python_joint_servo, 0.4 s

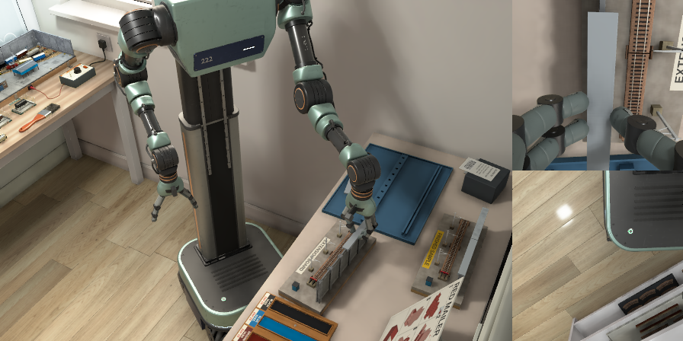R joints -49 1 107 0 -58 -90, 99 -241 769, 0 0 -100, -1 100 0, 126, tips 0 -75 146, 12 74 147, -12 74 147. L joints 36 -8 49 -7 -86 30, 596 165 906, 0 1 -100, -91 -42 -1, 15, tips 0 18 146, 12 -15 147, -12 -14 147. Torso joints 881. Base. Camera 1540 -603 2139, -70 33 -64, 46 89 -4
right.servo_j([-0.854, 0.010, 1.862, 0.005, -1.010, -1.575])
right.gripper.move(0.126)
right.move_thumb(0.000, -0.075, 0.146)
right.move_index(0.012, 0.074, 0.147)
right.move_middle(-0.012, 0.074, 0.147)
left.servo_j([0.635, -0.135, 0.861, -0.118, -1.496, 0.526])
left.gripper.move(0.015)
left.move_thumb(0.000, 0.018, 0.146)
left.move_index(0.012, -0.015, 0.147)
left.move_middle(-0.012, -0.014, 0.147)
torso.move(0.881)
base.move(0.000, 0.000, 0.000)

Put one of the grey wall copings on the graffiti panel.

left.servo_j([0.636, -0.135, 0.857, -0.117, -1.493, 0.526])
left.gripper.move(0.022)
left.move_thumb(0.000, 0.022, 0.146)
left.move_index(0.012, -0.019, 0.147)
left.move_middle(-0.012, -0.018, 0.147)
